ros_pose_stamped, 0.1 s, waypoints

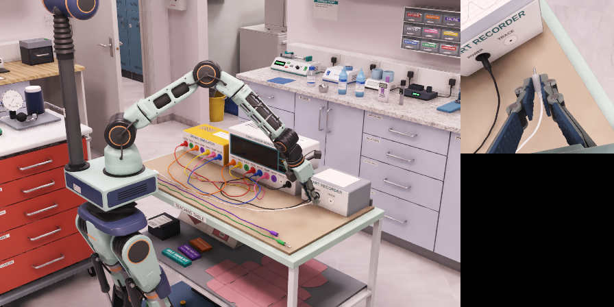R 544 -450 111, 44 -12 -89, -27 -96 -1, 13. Base. Camera -983 -1633 1036, 64 68 -36, 73 -69 0
pose: {position: {x: 0.5440, y: -0.4503, z: 0.1110}, orientation: {x: 0.963, y: -0.132, z: 0.234, w: 0.029}}
gripper: {position: 0.0126}
base: {forward: 0.0000, left: 0.0000, turn_left: 0.000}

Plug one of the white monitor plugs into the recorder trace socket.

pose: {position: {x: 0.5778, y: -0.4446, z: 0.1028}, orientation: {x: 0.972, y: -0.018, z: 0.235, w: 0.001}}
gripper: {position: 0.0005}
base: {forward: 0.0003, left: 0.0001, turn_left: -0.001}
